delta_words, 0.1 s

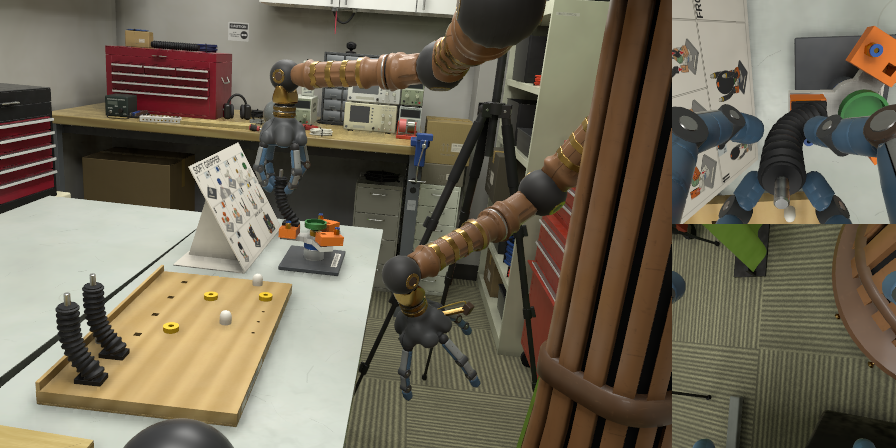R 289 691 1278, 42 85 30, -66 52 -54, 195, tips 0 -110 179, 109 0 179, 0 109 179, -109 0 179. L -121 360 1577, 0 100 1, 80 0 59, 52, tips 0 36 179, 36 0 179, 0 -35 179, -36 0 179. Base. Camera 1311, 2 28 96, 100 -7 0

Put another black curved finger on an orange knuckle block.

R tipaway 0i500500500m500500500r500500500 L up 20 open 1t500500500i500500500m500500500r500500500 B500500500
